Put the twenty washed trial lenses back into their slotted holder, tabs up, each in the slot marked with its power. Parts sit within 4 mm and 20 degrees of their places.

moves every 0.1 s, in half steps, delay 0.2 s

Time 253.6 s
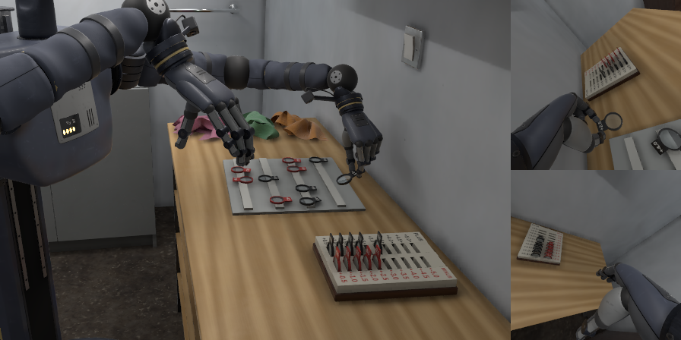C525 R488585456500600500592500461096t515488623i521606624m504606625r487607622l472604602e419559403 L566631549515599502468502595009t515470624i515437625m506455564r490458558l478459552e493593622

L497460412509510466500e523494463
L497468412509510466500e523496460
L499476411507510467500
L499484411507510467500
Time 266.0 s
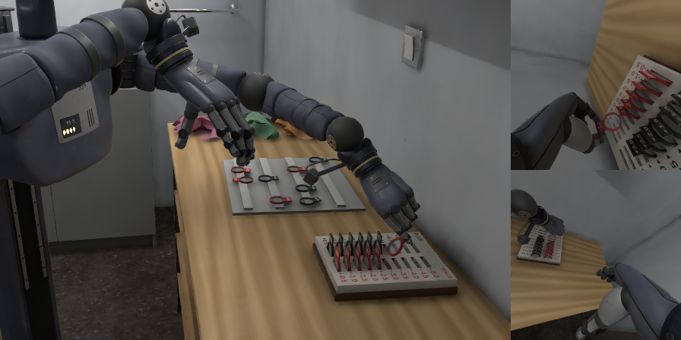C525 R488585456500600500592500461096t515488623i521606624m504606625r487607622l472604602e419559403 L577641486558581505489502599008t515470624i515437626m507456565r490458557l478459552e505596574

L494506500500500500500
L492502500
L486498500e501492510
L482496499
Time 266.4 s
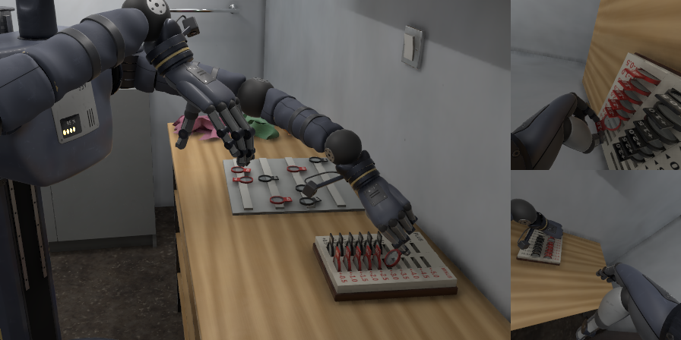C525 R488585456500600500592500461096t515488623i521606624m504606625r487607622l472604602e419559403 L577645486559581505489502599008t515470624i515437626m507456565r490458557l478459552e505598574

L482498499t502494499i501507498
L483500497t502495499i501506498
L482504496t500498500i500502500
L483508497t499500500i500499500
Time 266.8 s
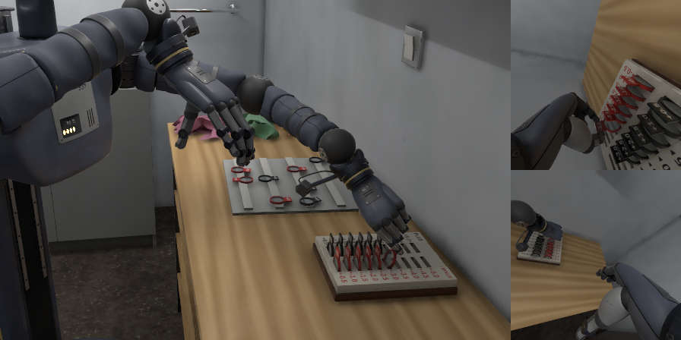C525 R488585456500600500592500461096t515488623i521606624m504606625r487607622l472604602e419559403 L573644485559581505489502599009t515470624i515437625m507456565r490458557l478459552e505597576

L489508500t499502500i500498500
Lt500503500i500497500
Lt500504500i500496500
L500498500i500496500m500500502r500500502l500500502
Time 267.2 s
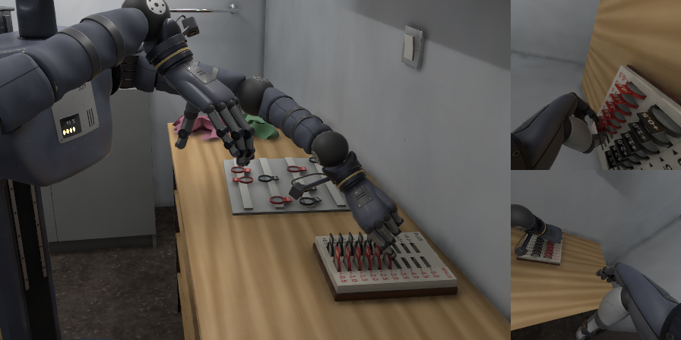C525 R488585456500600500592500461096t515488623i521606624m504606625r487607622l472604602e419559403 L570646485559581505489502599011t514472624i515435626m507456565r490458557l478459552e505598577

Lm500499504l501502503
Lm500501507r500503504l501502503
L500492500m500500506r500503504l500501502
L500478500m500501504r500502504l500500502
